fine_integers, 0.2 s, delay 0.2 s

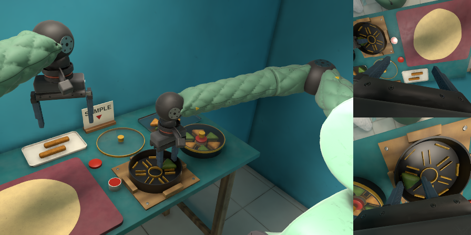R 615 161 43, 0 0 -100, -38 92 0, 48. L 580 448 259, 0 0 -100, 0 100 0, 110. Camera -100 371 682, 81 -26 -53, -27 -96 6
61464,16074,4252,-6108,30795,35,4791,58034,44766,25932,-3,-31397,13,11000

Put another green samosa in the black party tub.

65724,14463,7586,-4117,31124,-7,4791,58027,44771,25936,-4,-31408,0,11000
